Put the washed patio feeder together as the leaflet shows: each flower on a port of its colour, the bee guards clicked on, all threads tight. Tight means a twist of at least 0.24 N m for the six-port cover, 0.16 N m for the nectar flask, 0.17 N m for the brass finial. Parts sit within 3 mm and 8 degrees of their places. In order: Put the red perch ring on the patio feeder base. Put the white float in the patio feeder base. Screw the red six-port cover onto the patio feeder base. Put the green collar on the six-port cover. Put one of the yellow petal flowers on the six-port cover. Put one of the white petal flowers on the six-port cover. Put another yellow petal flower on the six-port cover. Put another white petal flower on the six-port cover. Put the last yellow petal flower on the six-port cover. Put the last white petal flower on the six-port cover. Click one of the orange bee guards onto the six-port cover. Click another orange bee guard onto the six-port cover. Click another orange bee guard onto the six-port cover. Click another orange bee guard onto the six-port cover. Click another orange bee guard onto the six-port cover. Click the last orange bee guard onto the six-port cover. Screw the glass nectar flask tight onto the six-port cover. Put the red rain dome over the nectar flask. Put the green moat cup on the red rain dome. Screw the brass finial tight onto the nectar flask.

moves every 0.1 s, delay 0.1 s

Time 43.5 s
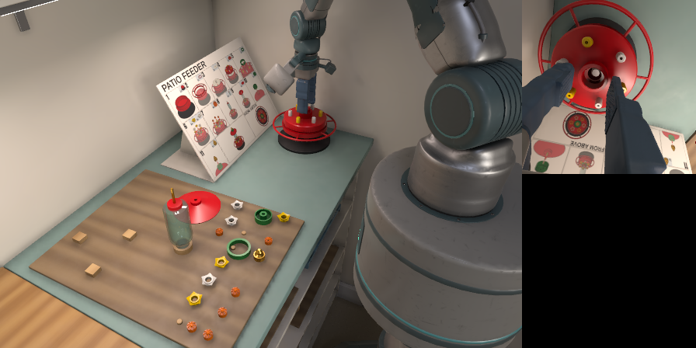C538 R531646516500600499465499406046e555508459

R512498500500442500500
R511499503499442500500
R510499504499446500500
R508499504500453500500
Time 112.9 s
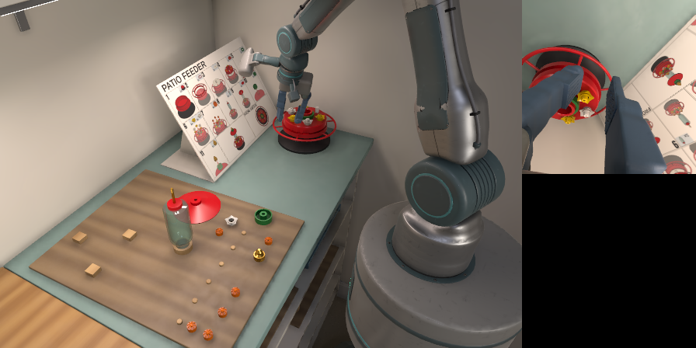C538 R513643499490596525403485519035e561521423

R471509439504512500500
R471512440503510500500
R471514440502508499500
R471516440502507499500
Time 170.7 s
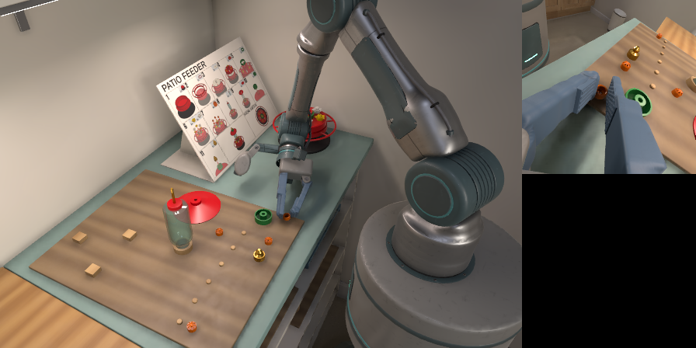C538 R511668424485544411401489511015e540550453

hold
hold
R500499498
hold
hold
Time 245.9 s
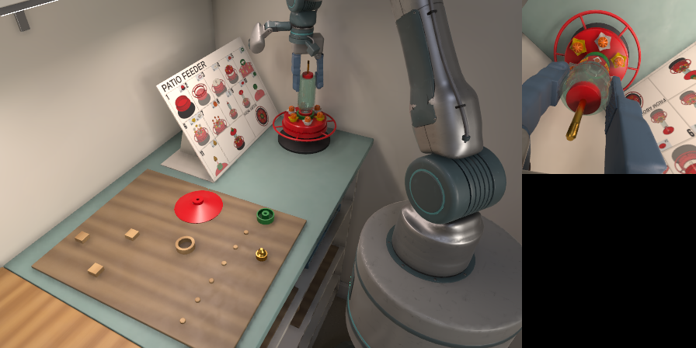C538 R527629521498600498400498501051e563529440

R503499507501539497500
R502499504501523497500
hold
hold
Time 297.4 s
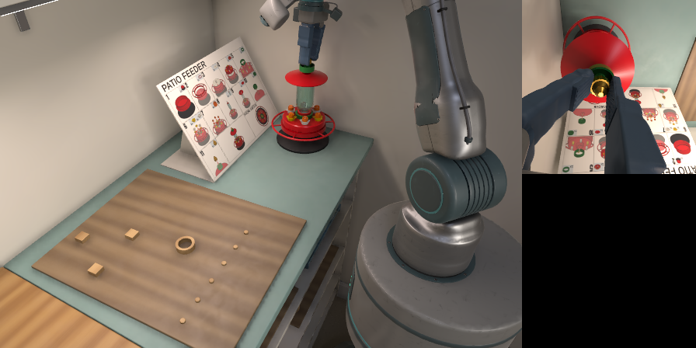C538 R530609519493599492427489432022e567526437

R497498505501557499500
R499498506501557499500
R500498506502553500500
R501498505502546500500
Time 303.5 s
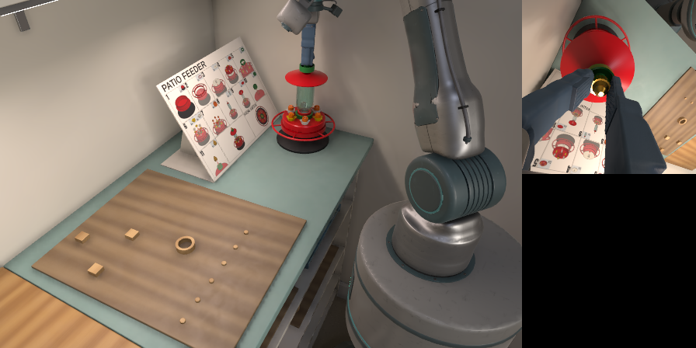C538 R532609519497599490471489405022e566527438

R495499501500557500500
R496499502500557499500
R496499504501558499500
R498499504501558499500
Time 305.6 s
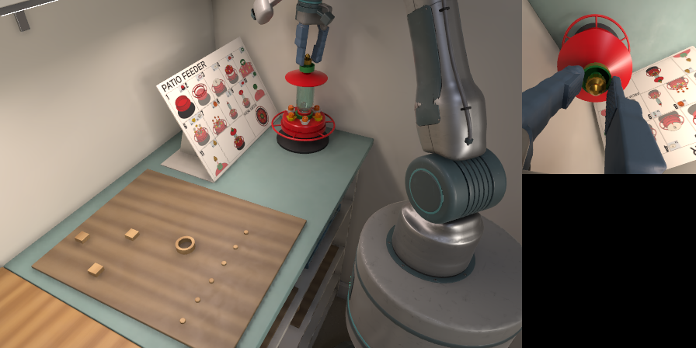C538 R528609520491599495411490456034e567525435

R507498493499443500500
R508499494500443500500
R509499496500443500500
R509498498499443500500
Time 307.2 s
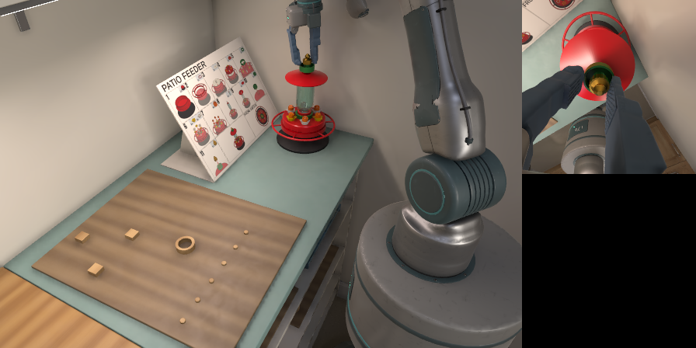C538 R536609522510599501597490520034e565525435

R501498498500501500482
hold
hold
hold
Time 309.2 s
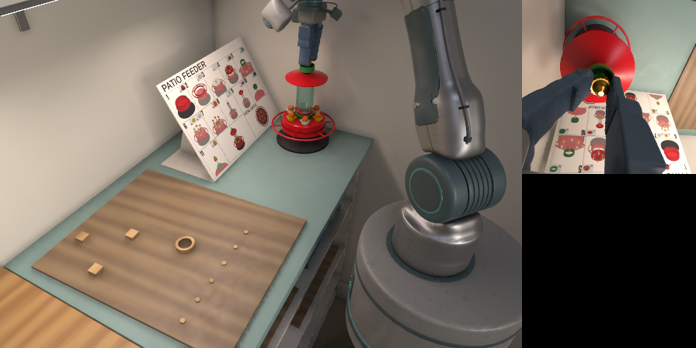C538 R530609519494599491435489425022e567526437

R497498504501558500500
R499498504501558500500
R500498504501557499500
R501498504501551499500
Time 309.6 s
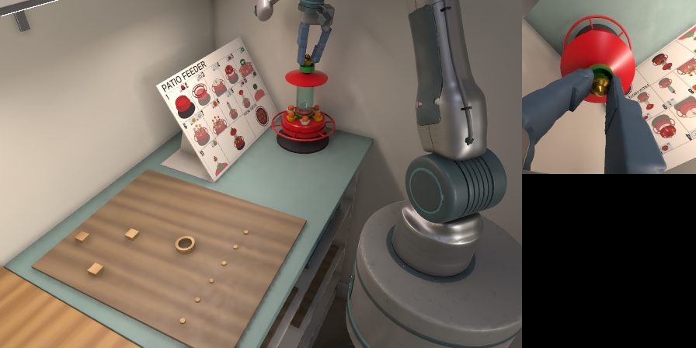C538 R529609522489599499401489497022e568524435

R501498503501542499500
R501498501501525500500
hold
hold
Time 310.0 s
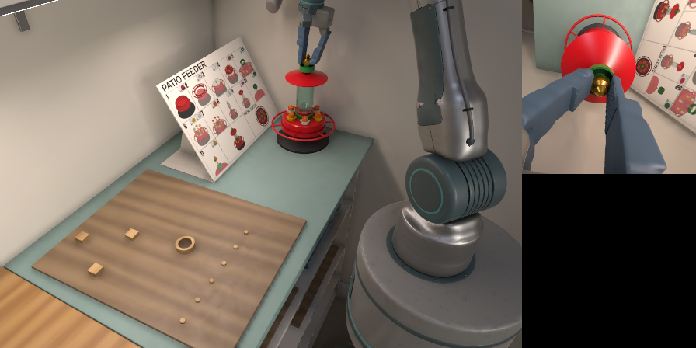C538 R530609523491600505416490553022e568524433

hold
R498498499500500500512
R497498500500498500500
R496498498500484501500
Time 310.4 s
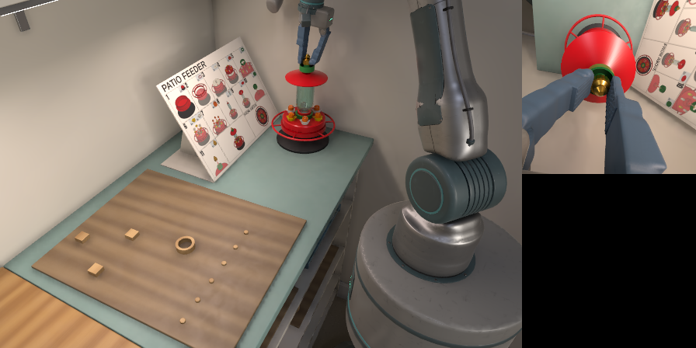C538 R530609524492600505416490553023e568524433

R496498495500468501500
R498498492500455501500
R500498491500447500500
R501499490500444500500
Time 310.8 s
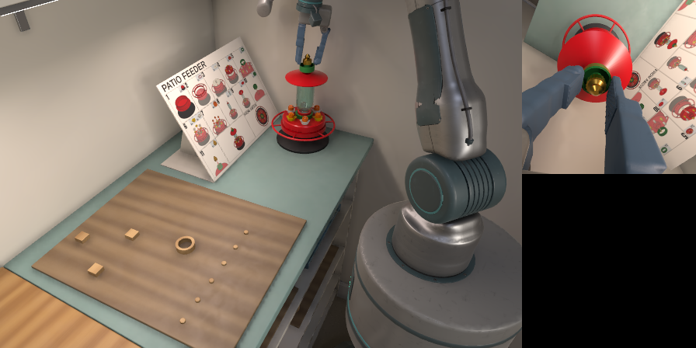C538 R528609522490599500401490506034e567524434

R503499490499443501500
R504498491499443501500
R506498492499443501500
R507499493499443500500
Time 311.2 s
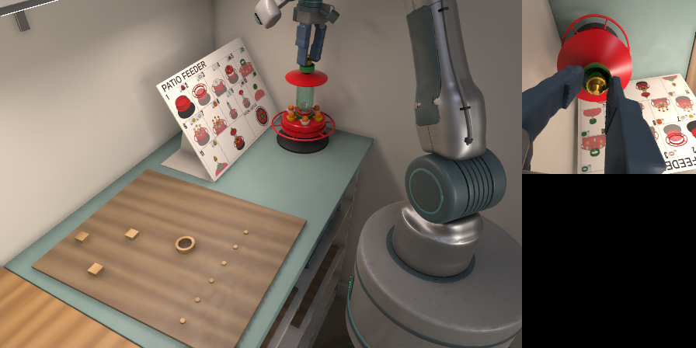C538 R529609519492599493428489431034e567525436

R508499494500443500500
R509499496500443500500
R509498498499443500500
R509498500499443500500
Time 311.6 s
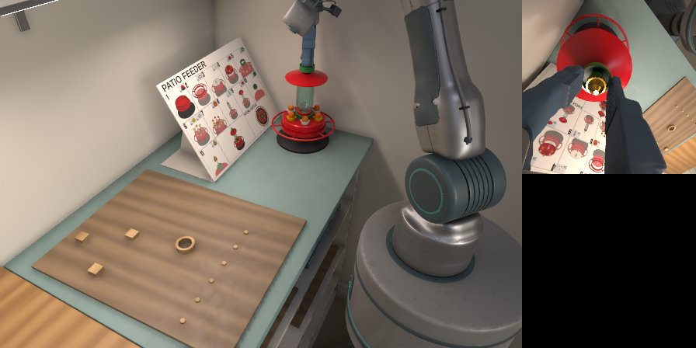C538 R533609517500599490503490401034e566526436

R508499502500443500500
R507499503500443500500
R506498504500443500500
R505498505500444500500
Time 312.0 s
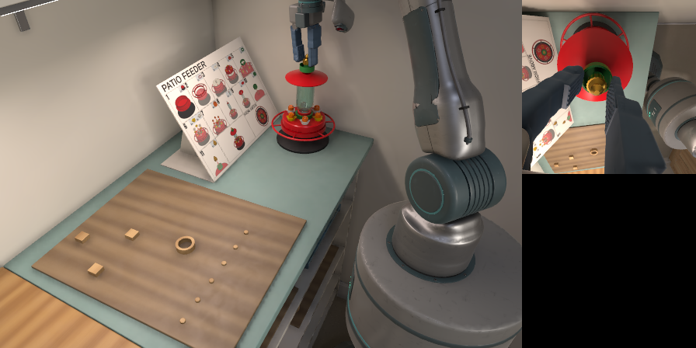C538 R535609519508599493576489436034e565526437

R504498506500445500500
R501499506500450500500
R499499504500459500500
R498499501500476500500
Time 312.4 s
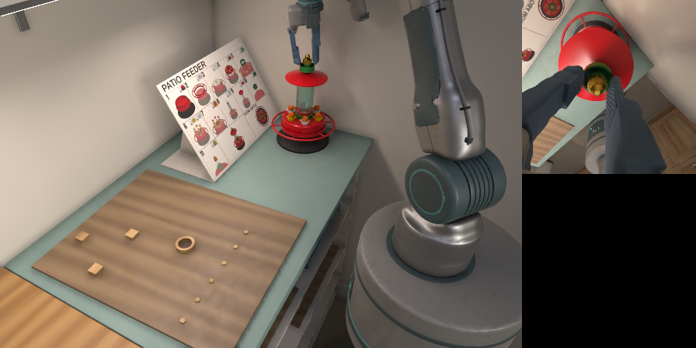C538 R536609522511599500599489505034e565526436

R499498499500491500500
hold
R501499499
hold
hold
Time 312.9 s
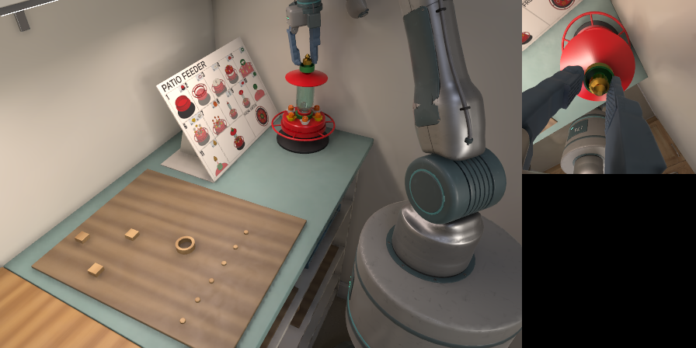C538 R536609522511599501597489520034e565525435

R500498498501500500482
hold
hold
hold
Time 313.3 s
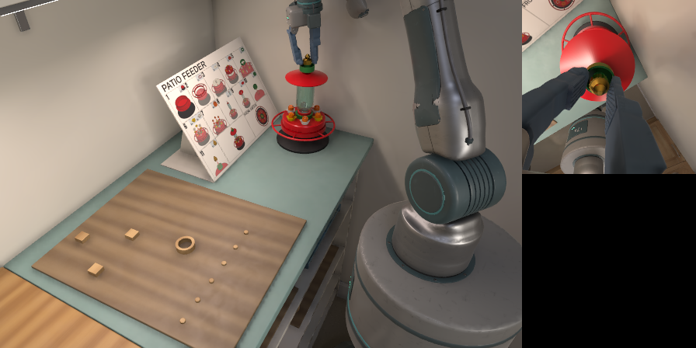C538 R536609522511599502597489520023e565525435

hold
hold
R502498498500509500491
R502498497500525500500
R501498495500540500500
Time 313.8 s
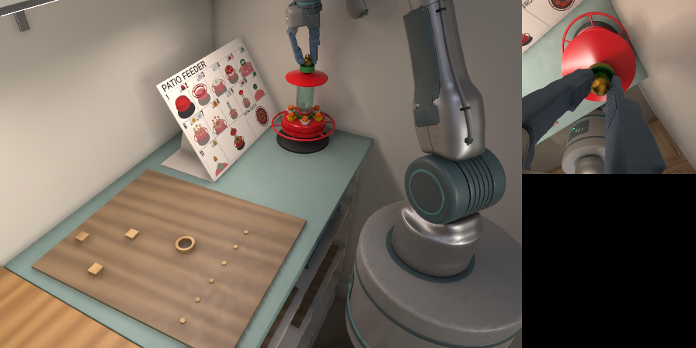C538 R536609522511599501598489515022e565525435

R500498493501550500500
R499498493501556500500
R498498493500558500500
R497498494500558500500
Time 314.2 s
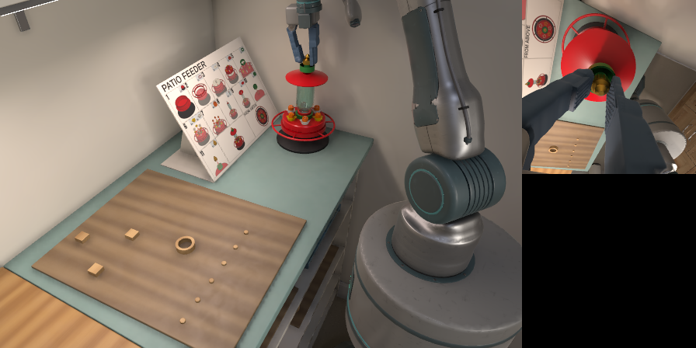C538 R535609520509599495587489451022e565526437

R496498495500557500500
R495498496500558500500
R495498497500558500500
R495498498500558500500
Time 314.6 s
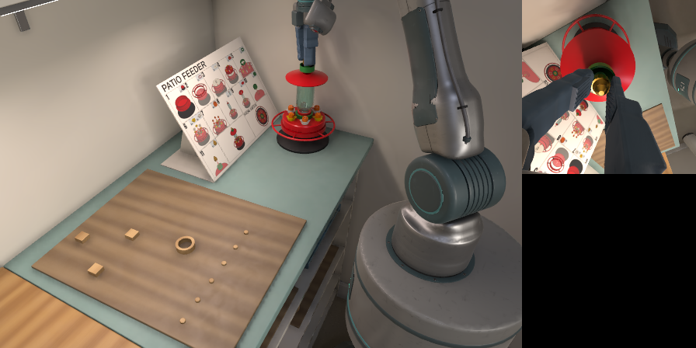C538 R533609519502599489522489403022e565527438

R494498499501558499500
R495498500501558499500
R495498502501558500500
R496499503501558500500
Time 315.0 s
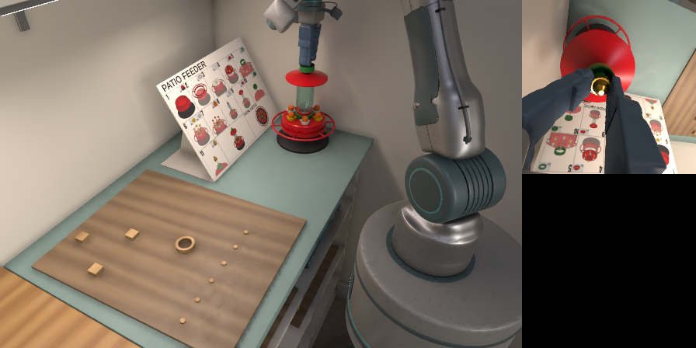C538 R530609519495599491443490418022e566526437

R497499503501558500500
R498499504501557500500
R499499504501557500500
R500499504501554500500
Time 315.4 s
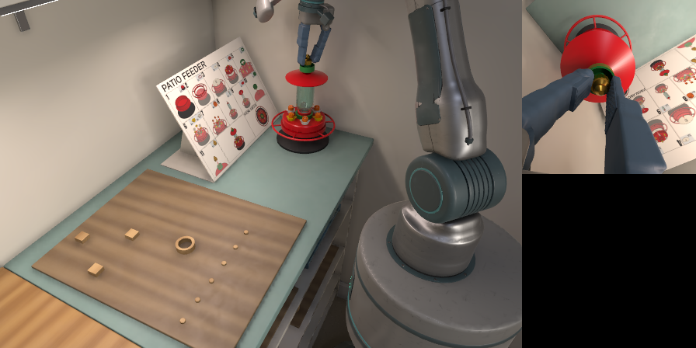C538 R529609522490599498401490487022e568525435

R501499504500548500500
R501499502500534500500
R500499500500516500500
hold
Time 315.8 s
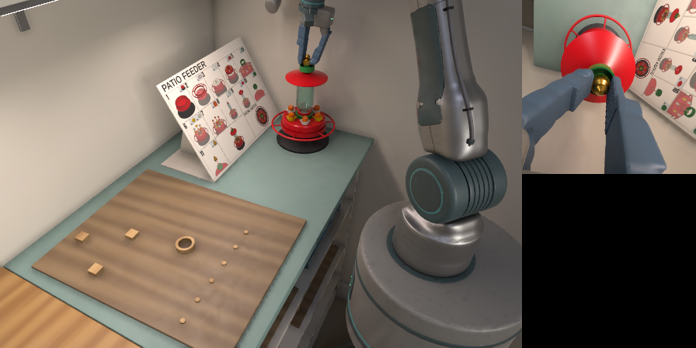C538 R530609524491599505414490551022e568524433

hold
R498499499500501500512
R497499499500498500500
R496499498500485500500
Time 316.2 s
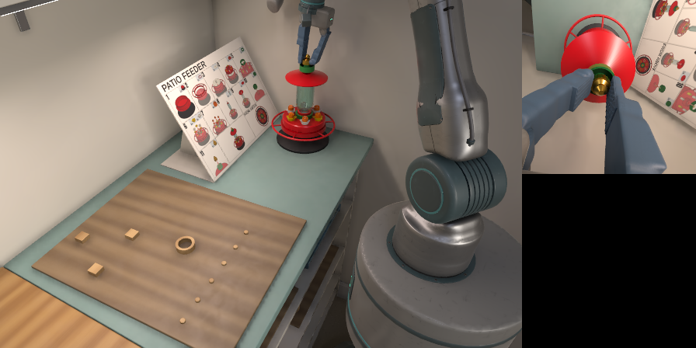C538 R530609524491599505416490554023e568524433

R497499496500469500500
R498498493500456500500
R500498491500449501500
R501498490500446501500
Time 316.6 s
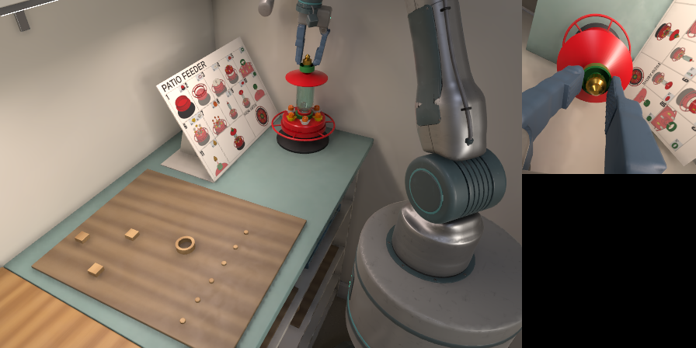C538 R528609523490600501402490518034e567524434

R503498490500446501500
R503498491499446500500
R505499492499446500500
R506499493499445500500
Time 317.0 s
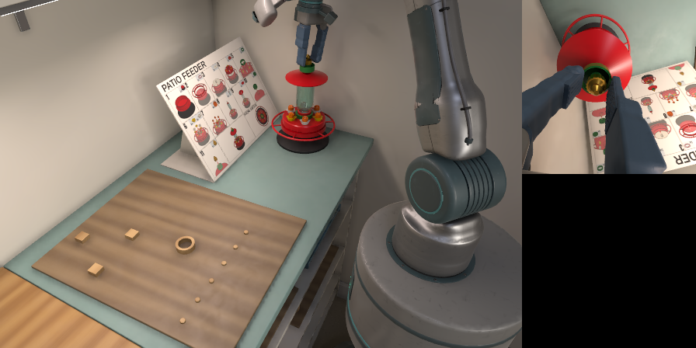C538 R529609519492599494418490443034e567525436

R508499494499446501500
R507498497500452501500
R506499500500461500500
R503498500500477499500
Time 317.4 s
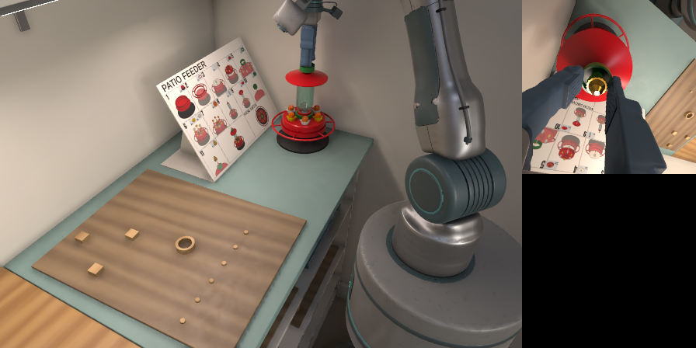C538 R532609518497599490481489402034e566526437

hold
R501499498500499500500
R501499498
hold
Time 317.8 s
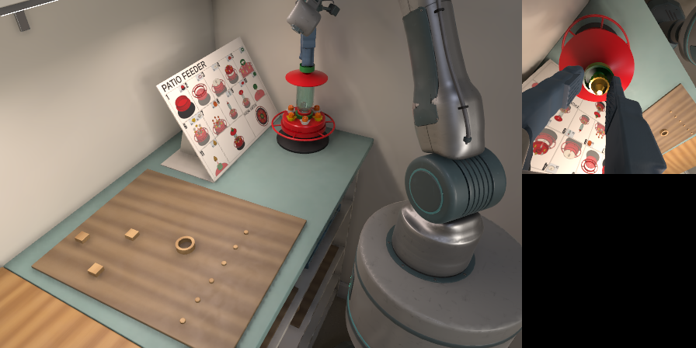C538 R532609518500599489501489401034e566527438

R500498498500501500482
hold
R500499499500500500500
hold
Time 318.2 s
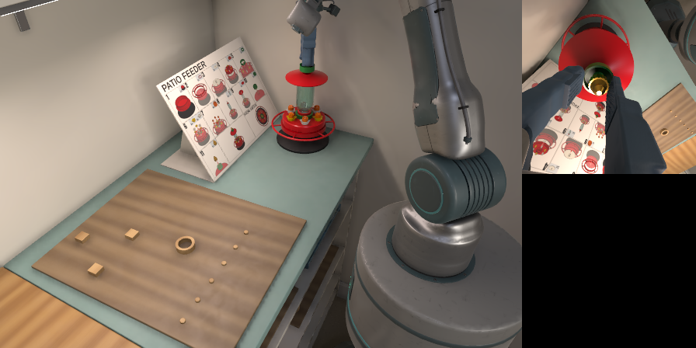C538 R532609518500599489500489401028e566527437

hold
hold
R500498497500503500500
R499498498500516500490
R498498499500531500500
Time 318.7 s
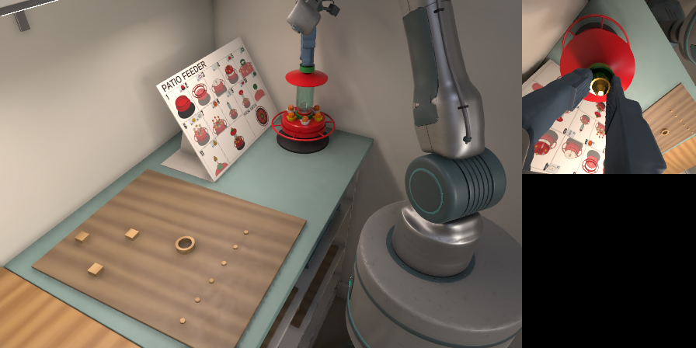C538 R532609518500599489500489401023e566527438

R497498500500544499500
R496498500501551499500
R496498502501555500500
R496498503501555500500
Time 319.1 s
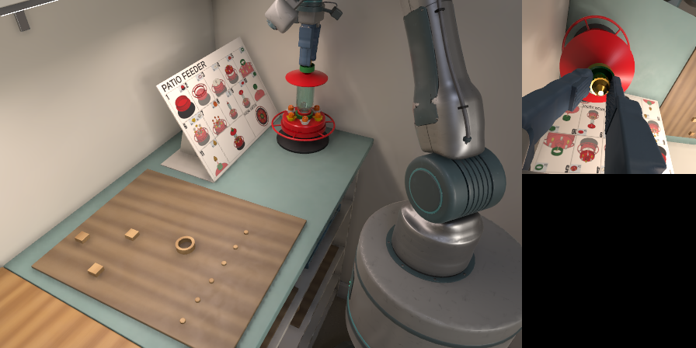C538 R530609519495599490445489417023e566526437

R497498503501556500500
R498498504501555499500
R499498503501549499500
R500498503501540499500
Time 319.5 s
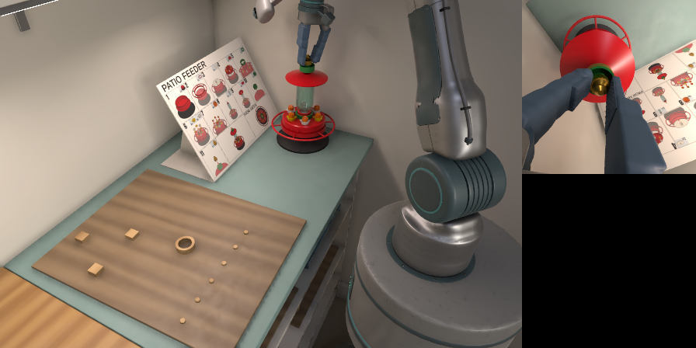C538 R529609521490599497402489481023e568525435

R500498501501526500500
R500498500500513500500
hold
hold
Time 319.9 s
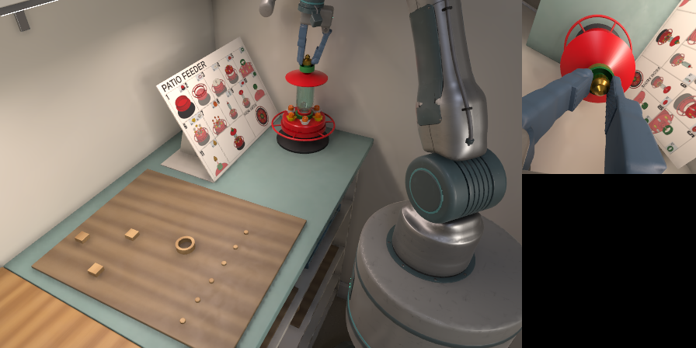C538 R529609523490599501403490521023e568524434

R500499499501508500500
R500499500501515500500
R500499500500513500500
R499499499500508500500
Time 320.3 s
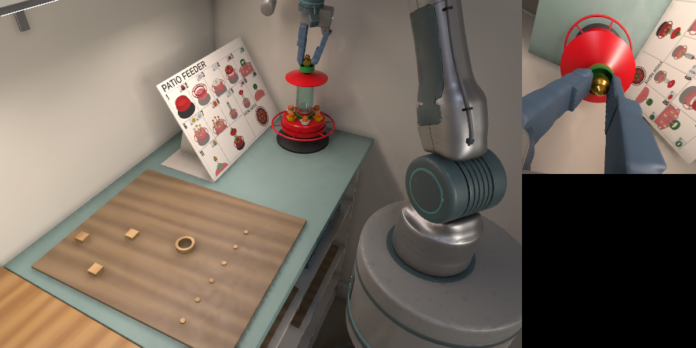C538 R529609523490599503406490532023e568524434

hold
hold
hold
hold
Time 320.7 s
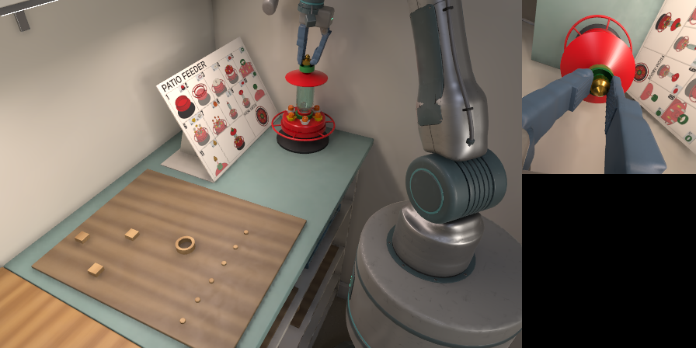C538 R529609523491600503408490539022e568524433

R500498500500508500500
R500498501500515500500
R500498501501513500500
R500498500501507500500
